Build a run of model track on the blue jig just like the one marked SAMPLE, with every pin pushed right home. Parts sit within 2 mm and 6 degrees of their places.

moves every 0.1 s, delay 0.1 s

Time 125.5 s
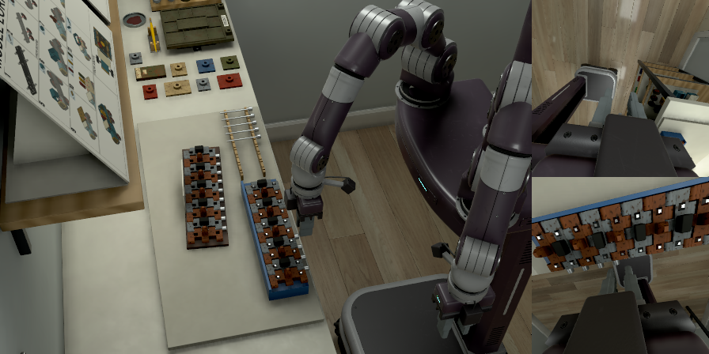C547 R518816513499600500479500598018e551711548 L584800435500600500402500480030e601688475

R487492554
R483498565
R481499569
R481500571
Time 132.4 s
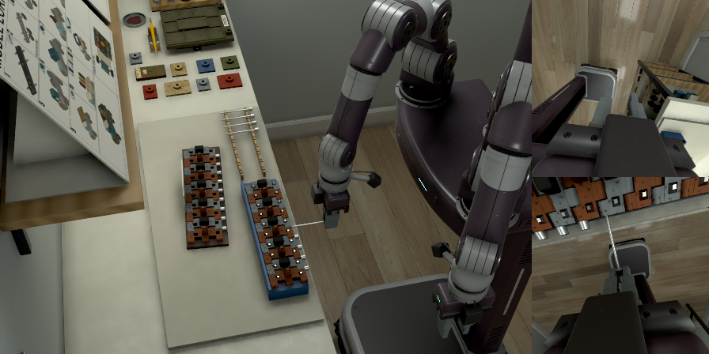C547 R534824522500600500480500598011e557707551 L584800435500600500402500480030e601688475

R496499500
R491499499
R484499497
R477500496
R473499495
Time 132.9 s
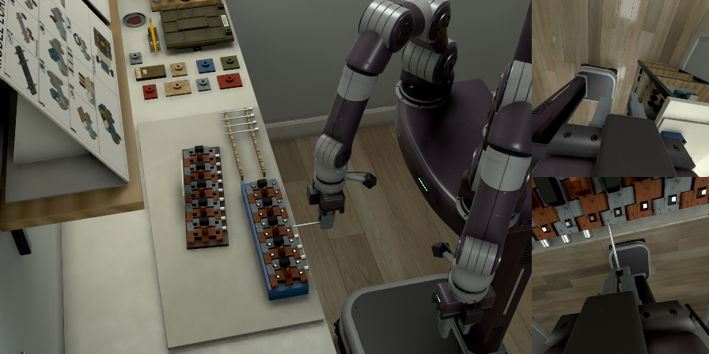C547 R530824521500600500480500598011e555708550 L584800435500600500402500480030e601688475

R472499495
R474499496
R478499497
R486499498
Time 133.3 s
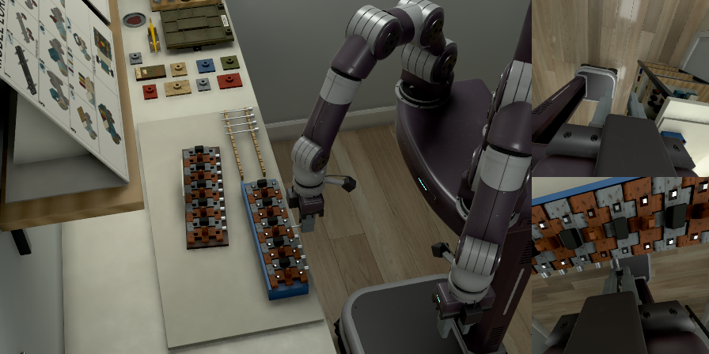C547 R519824518501600500480500598011e549712550 L584800435500600500402500480030e601688475

R493499499
R498499500
R498499500500500501510
R498499500500500501507
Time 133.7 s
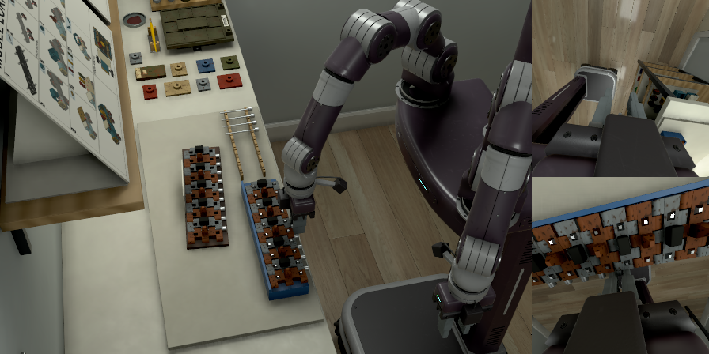C547 R515824518501600501480500598011e547714550 L585800435500600500402500480030e601688475

R500498501
R503491502
R507484503
R509481505
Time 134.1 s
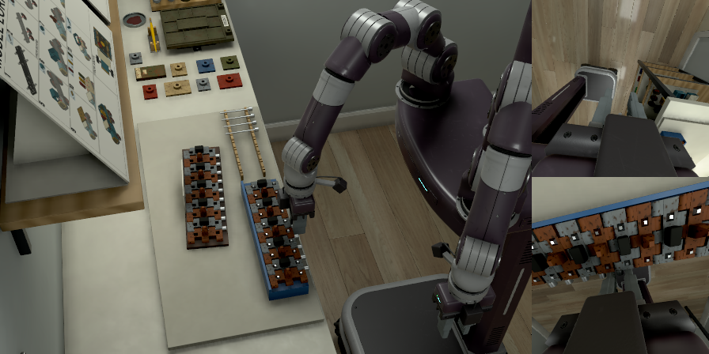C547 R515823518500600501480499598018e548713550 L584800435500600500402500480030e601688475

R507483509
R499490522
R491496538
R485500554
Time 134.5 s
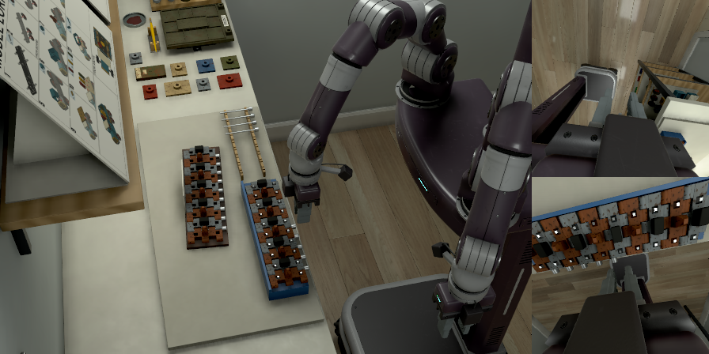C547 R517816522500600500480500598018e550707554 L585800435500600500402500480030e601688475

R482499565
R482499571
R482499572
R481500572501499500500
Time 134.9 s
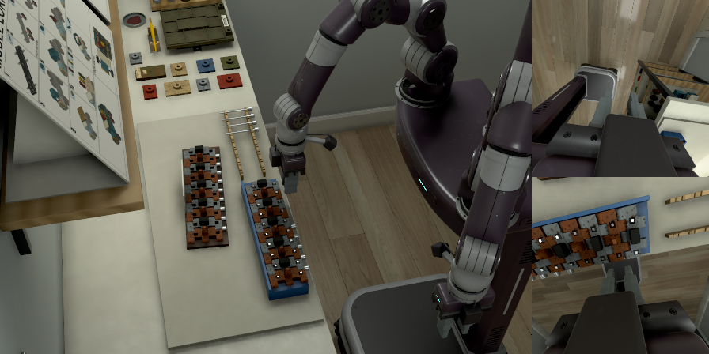C547 R510816546500600499480501598018e546703568 L584800435500600500402500480030e601688475

R481500572
R481499571
R481500572
R482504568
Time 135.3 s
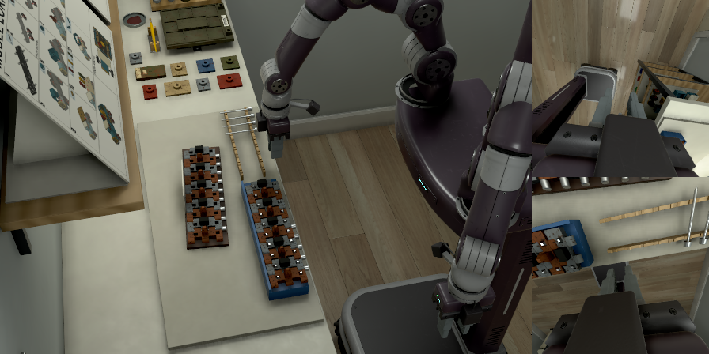C547 R502816575501600499479501598018e542703584 L584800435500600500402500480030e601688475

R484509563
R488514547
R493516530
R497512515
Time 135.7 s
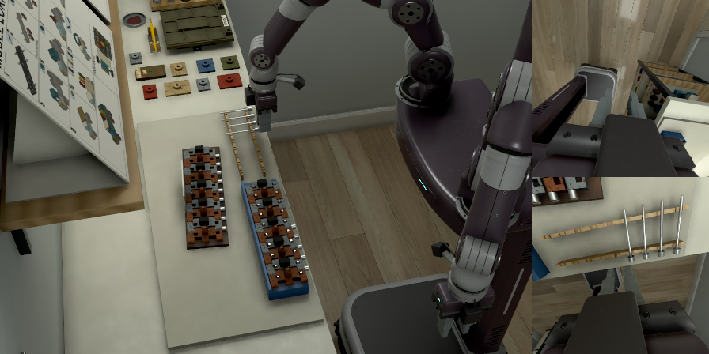C547 R495820599501600498479502598018e536707597 L584800435500600500402500480030e601688475

hold
hold
hold
hold
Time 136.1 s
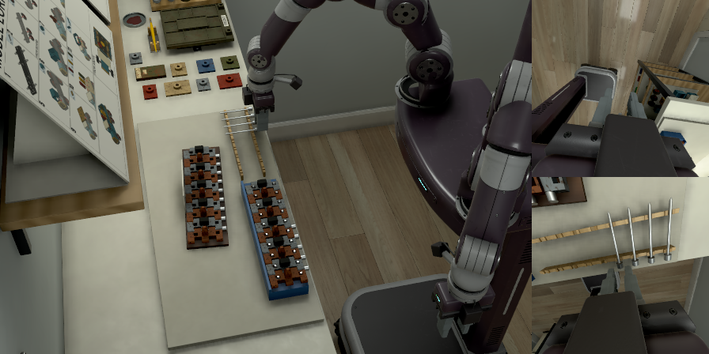C547 R494823603500600499479501598018e535709599 L584800435500600500402500480030e601688475

hold
hold
R500501501
R500503501
R500508501
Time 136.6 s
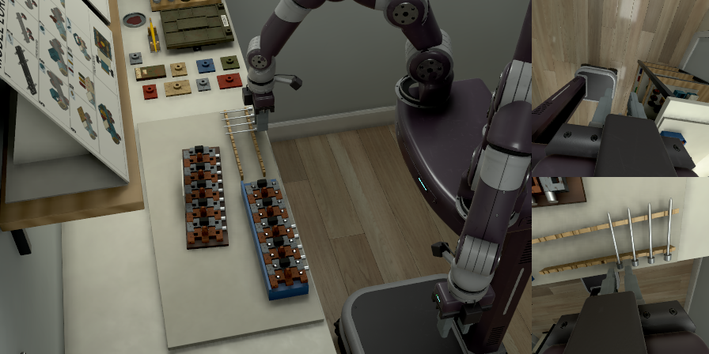C547 R494823603500600500479500598018e534709599 L584800435500600500402500480030e601688475

R501512501
R501509501
R501503501500500501482
R501500500
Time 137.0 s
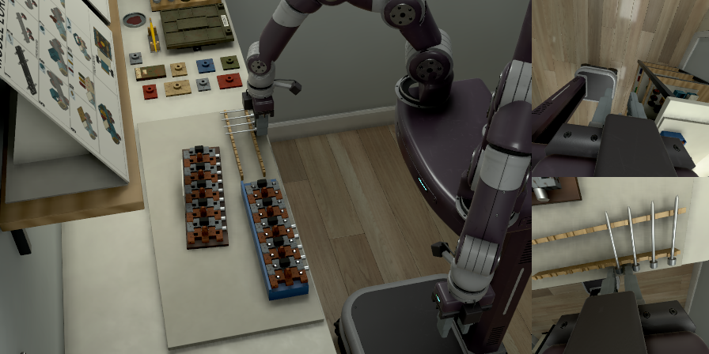C547 R494827603500600500479500598018e532712599 L584800435500600500402500480030e601688475

R501499500
hold
hold
R502495501
R505490500
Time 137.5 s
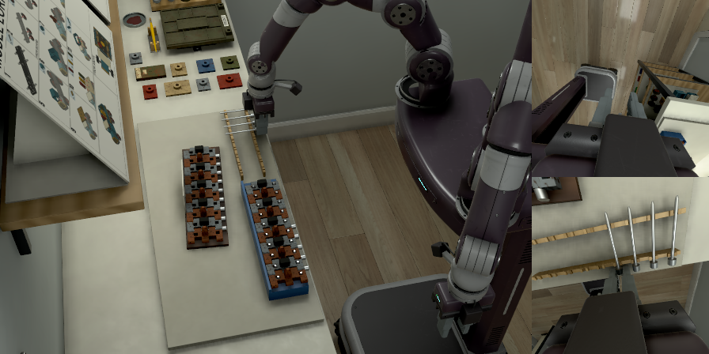C547 R494827603500600500479500598011e533712599 L584800435500600500402500480030e601688475

R518490497
R534492490
R552496477
R562498463
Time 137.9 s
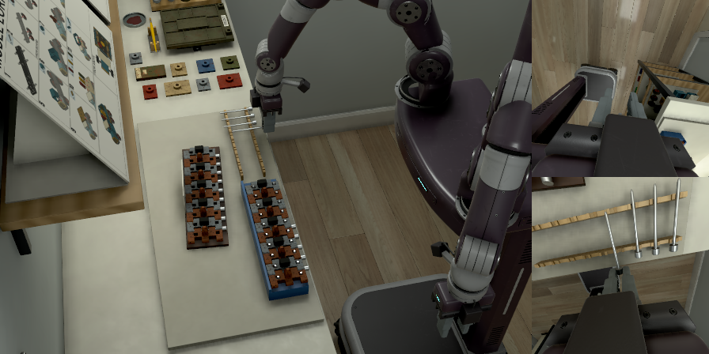C547 R501824602499600500479500598011e537707598 L584800435500600500402500480030e601688475

R559499451
R548500442
R532500437
R521500434
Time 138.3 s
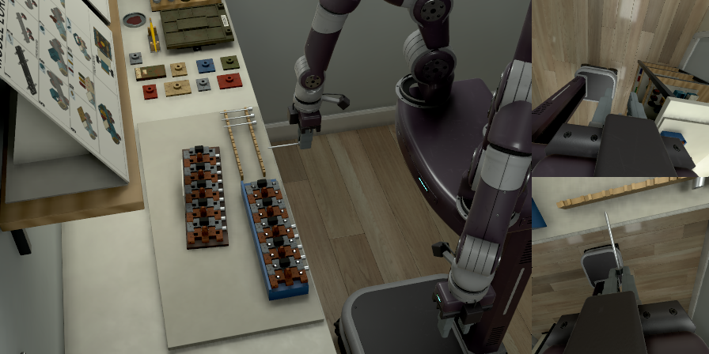C547 R523824583499600501479499598011e548701586 L585800435500600500402500480030e601688475

R516500432
R516500431
R515499432
R515499435497500499500
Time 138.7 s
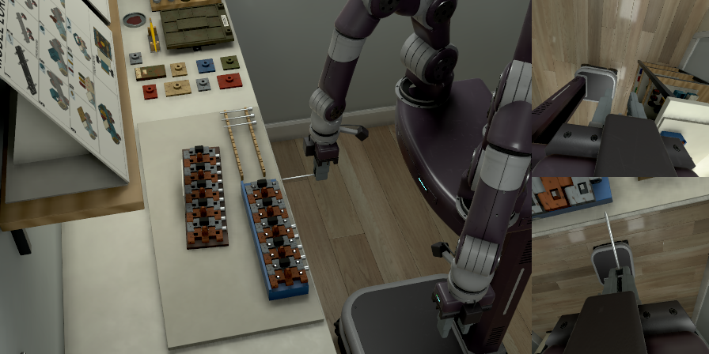C547 R531824556499600502479498598011e553702569 L584800435500600500402500480030e601688475

R513500444
R509500457
R503499474
R497499486
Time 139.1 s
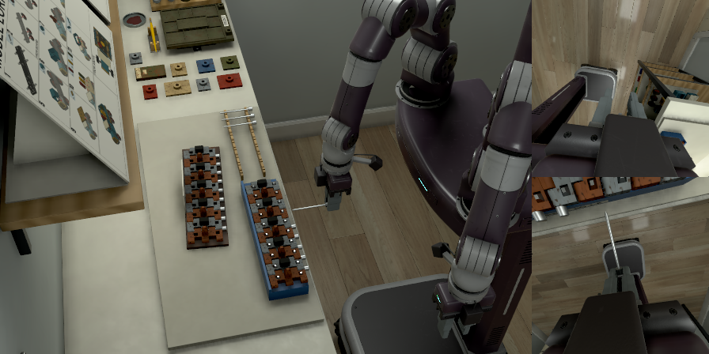C547 R536824533499600501479499598011e557704556 L584800435500600500402500480030e601688475

R495499495
R496500499
hold
hold
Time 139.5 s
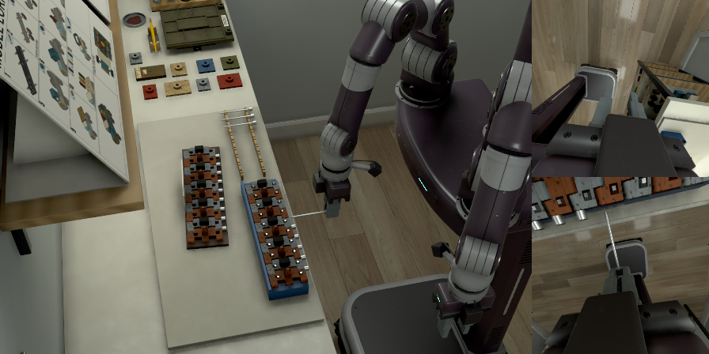C547 R535824530500600500479500598011e557705555 L584800435500600500402500480030e601688475

hold
hold
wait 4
R500498501500501500500
R499498500
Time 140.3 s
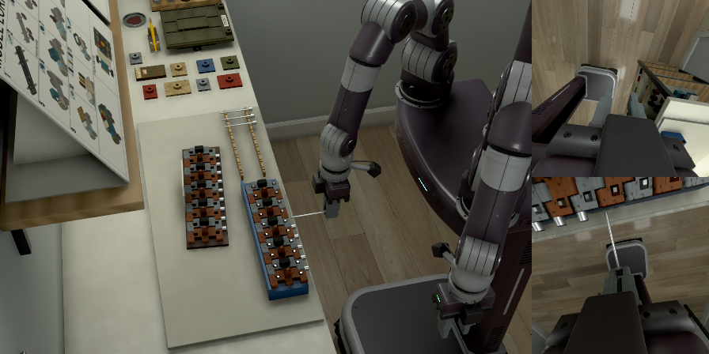C547 R534824529500600500479500598011e557705555 L584800435500600500402500480030e601688475

R497498500
R495499500
R495499500
hold
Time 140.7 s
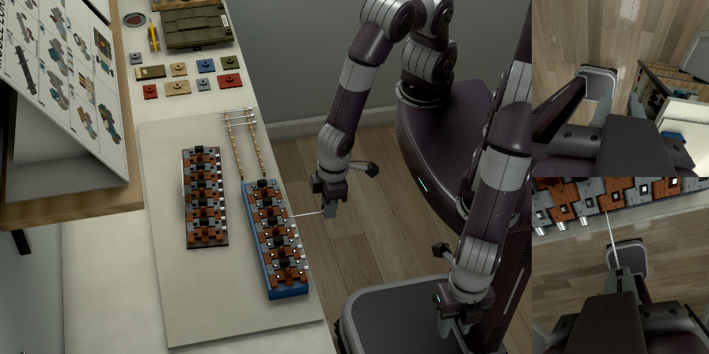C547 R533824529500600500480500598011e556705555 L584800435500600500402500480030e601688475

hold
hold
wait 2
R496499501
R491499500
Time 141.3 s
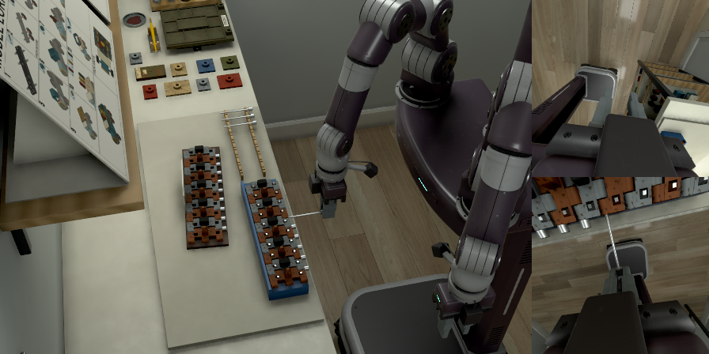C547 R532823529500600500480500598011e556706555 L584800435500600500402500480030e601688475

R483499498
R477500496
R473500495
R472499495
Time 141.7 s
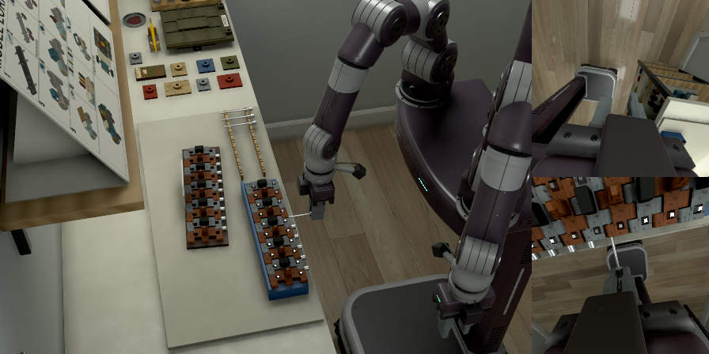C547 R525824527500600500480500598011e553707555 L584800435500600500402500480030e601688475

R474499496
R478499497
R486499499
R493499499
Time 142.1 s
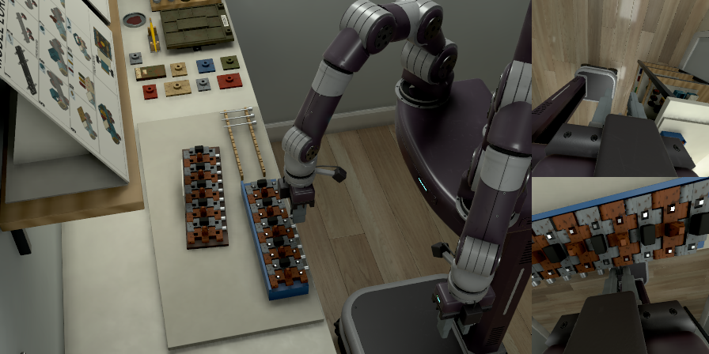C547 R515824525500600500480500598011e547711554 L584800435500600500402500480030e601688475

R498499500
R498499500500500501510
R498499500500500501507
R501498501
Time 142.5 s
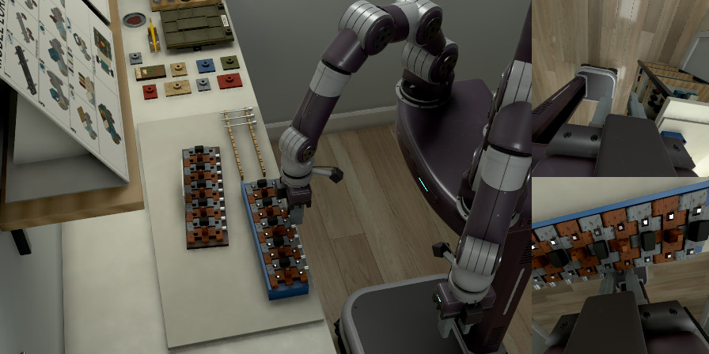C547 R513823525500600500480500598021e546712554 L585800435500600500402500480030e601688475

R504491502
R508484504
R509481506
R506484509
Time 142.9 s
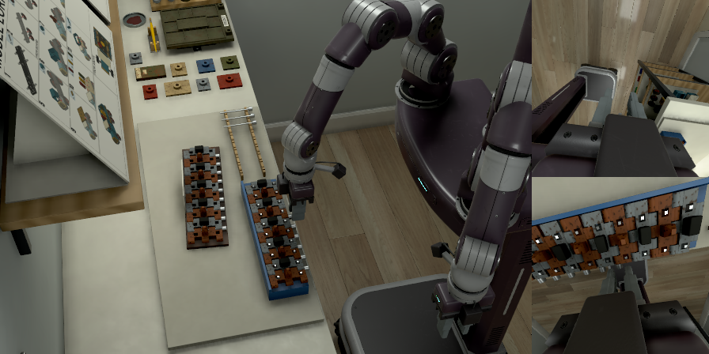C547 R515819526499600500480500598018e548709555 L584800435500600500402500480030e601688475

R499490522
R492496538
R485499554
R482500565
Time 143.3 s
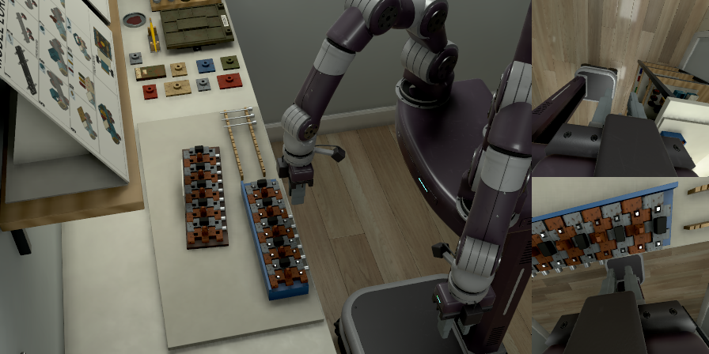C547 R514816536500600500480500598018e549705561 L584800435500600500402500480030e601688475

R481500571
R481499572
R481499571
R481500571502499500500
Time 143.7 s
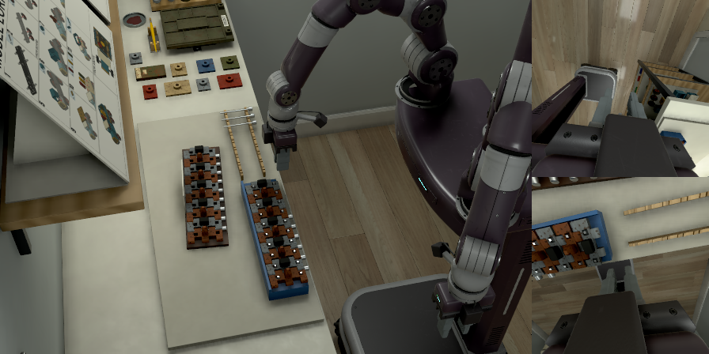C547 R505816564500600499480501598018e545702576 L584800435500600500402500480030e601688475

R481500572
R481501571
R482504567
R484509562
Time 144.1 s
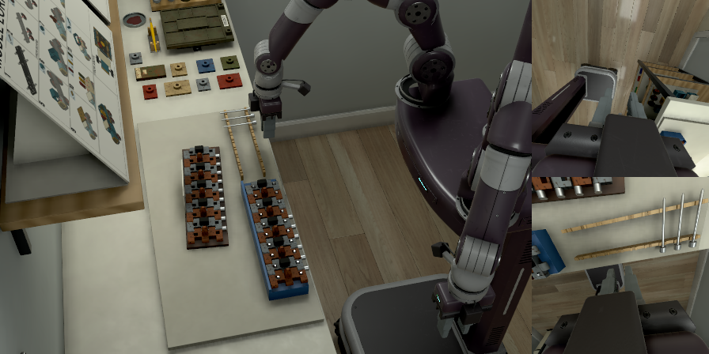C547 R497816592500600499479501598018e540703591 L584800435500600500402500480030e601688475

R488514547
R493516531
R497511515
hold
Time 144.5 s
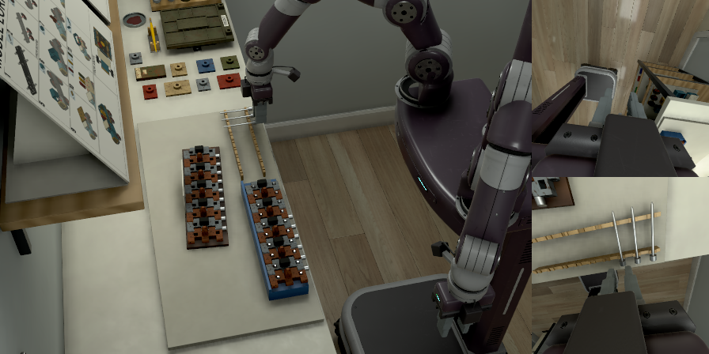C547 R493822609501600499479501598018e535709602 L584800435500600500402500480030e601688475

hold
hold
hold
hold
hold
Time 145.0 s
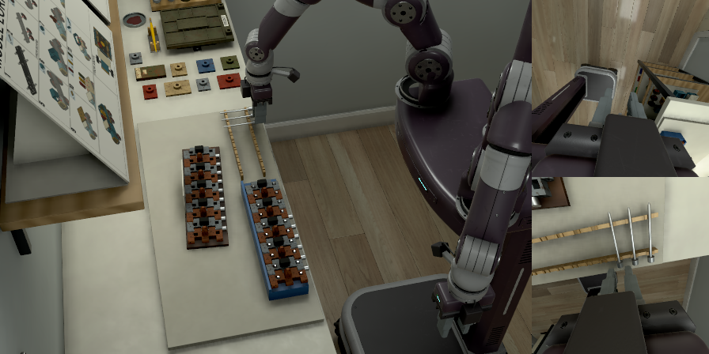C547 R492823610500600500479500598018e534710603 L584800435500600500402500480030e601688475

R500502501
R499504501
R499510501
R500513501
R501510501
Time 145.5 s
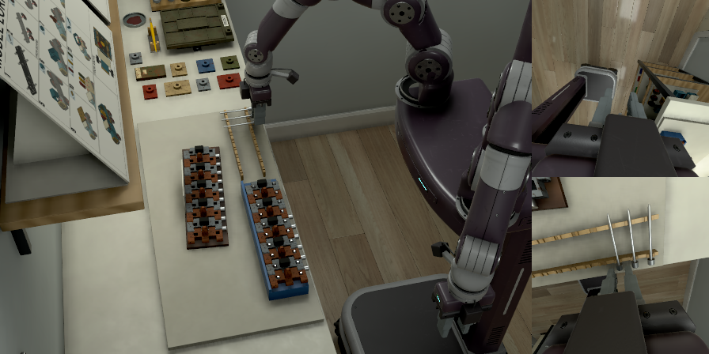C547 R492825610500600500479500598018e533712603 L584800435500600500402500480030e601688475

R501503501500500501482
hold
R501499500500500500500
hold
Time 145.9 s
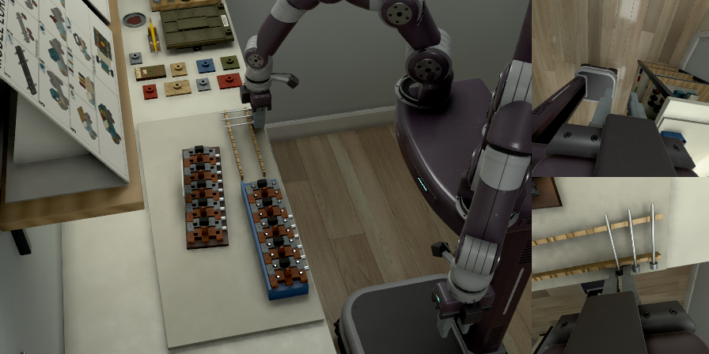C547 R492828610500600500479500598011e532713603 L584800435500600500402500480030e601688475

R501498500
R502494501
R506490500
R518490496
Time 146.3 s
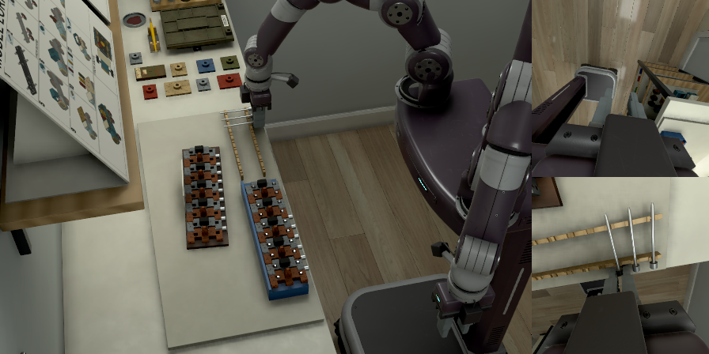C547 R492827610500600500479500598011e532713603 L584800435500600500402500480030e601688475

R534492490
R551495477
R563497464
R561499450
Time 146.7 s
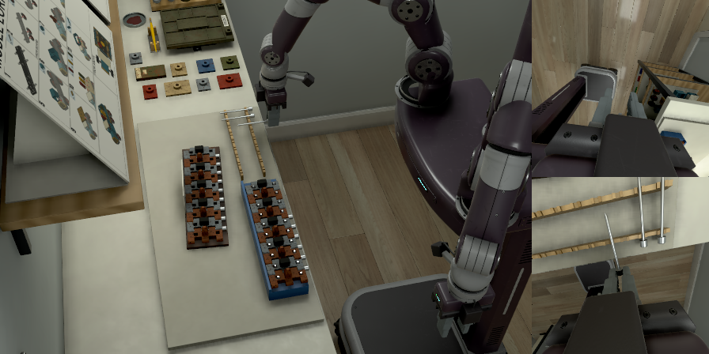C547 R504824606499600500479500598011e540706600 L584800435500600500402500480030e601688475

R549499443
R533500437
R521500435498500499500
R516500433
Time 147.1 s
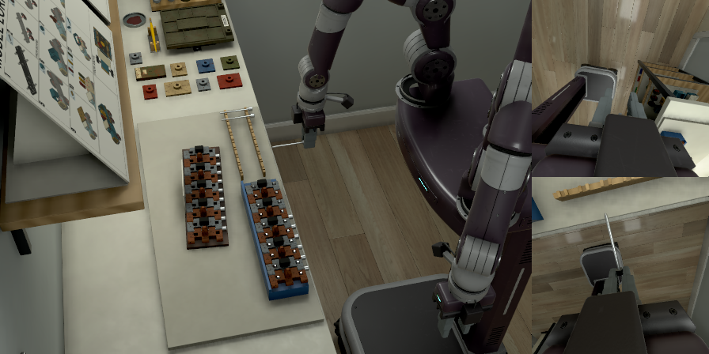C547 R525823583499600502479498598011e549700586 L585800435500600500402500480030e601688475

R515500433
R515500432
R514499434
R512499444
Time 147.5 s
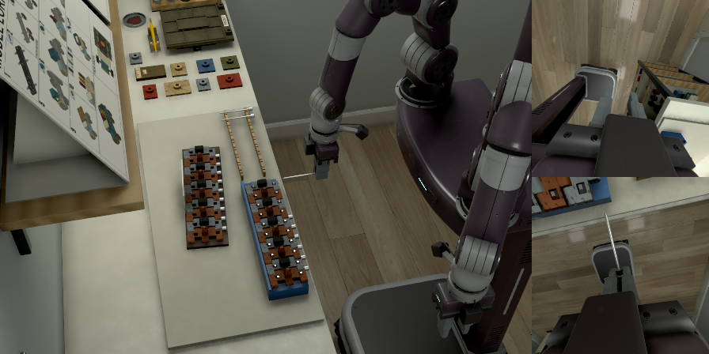C547 R531824557499600502479498598011e553701569 L584800435500600500402500480030e601688475

R509500457498500499500
R503500473
R498499487
R496499496
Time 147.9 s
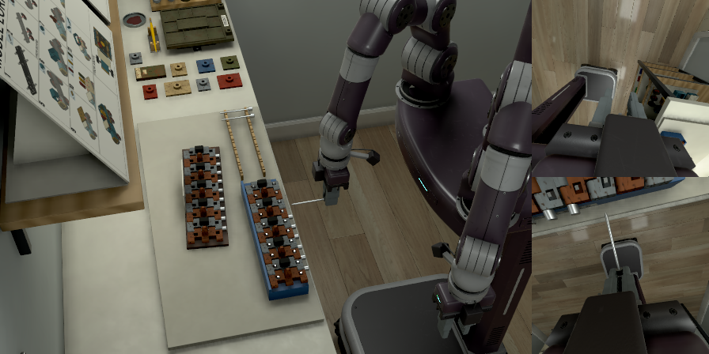C547 R535824538500600501480499598011e557703559 L584800435500600500402500480030e601688475

R496499499
hold
hold
hold
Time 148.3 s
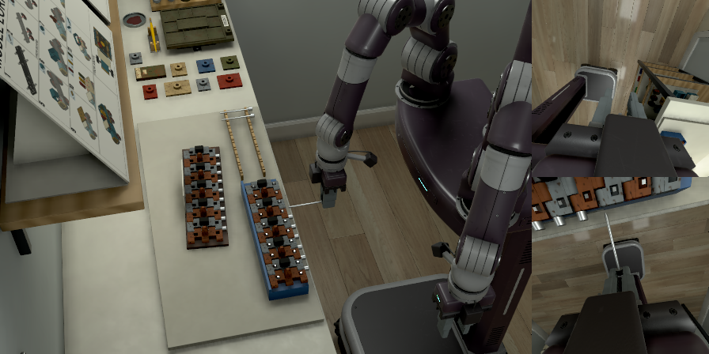C547 R533823537500600500479500598011e556704559 L584800435500600500402500480030e601688475

hold
R500500501
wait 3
R498499500500501500500e502503503 Le502504504
R496499499
R495499500
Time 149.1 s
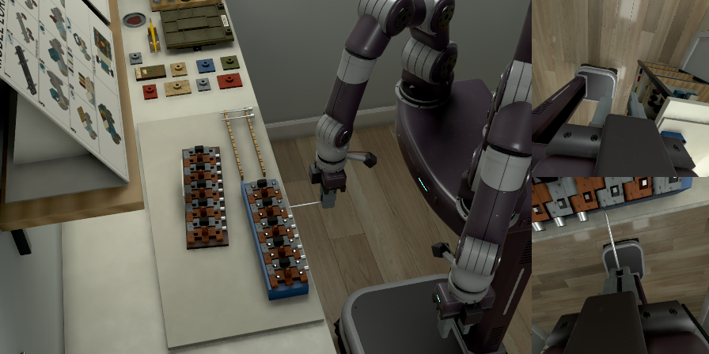C547 R533824537500600500480500598011e556704559 L584800435500600500402500480030e601688475

R494499500
R496500500
hold
hold
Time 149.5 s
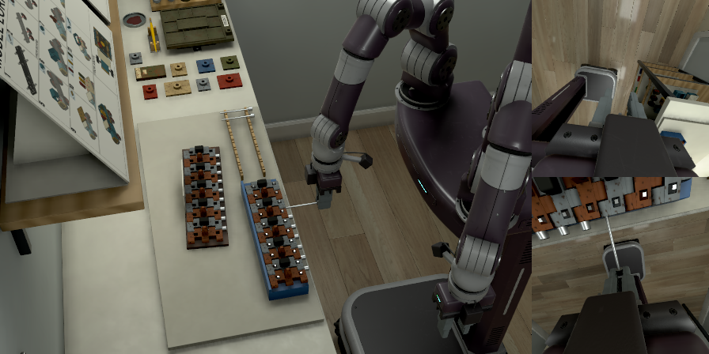C547 R530824536500600501480500598011e555705559 L584800435500600500402500480030e601689476

hold
hold
R496499500
R491499499
R484499498
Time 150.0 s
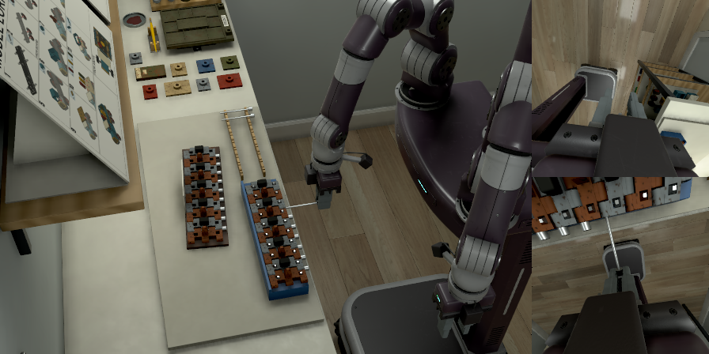C547 R530824536500600500480500598011e555705559 L584800435500600500402500480030e601689476

R477499497
R473500496
R472499495
R474499496
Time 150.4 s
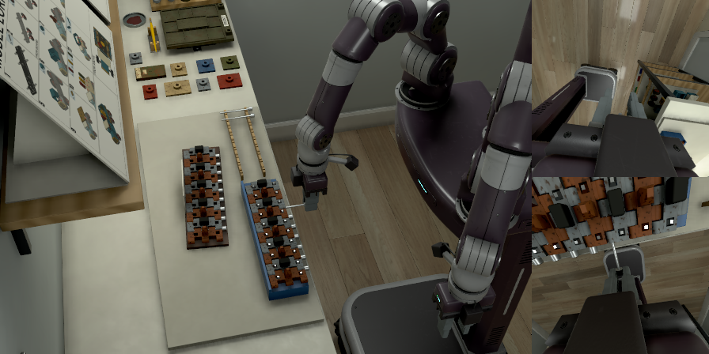C547 R521824534501600500480500598011e550708559 L584800435500600500402500480030e601689476

R478499496
R486499498
R493499499
R497499500
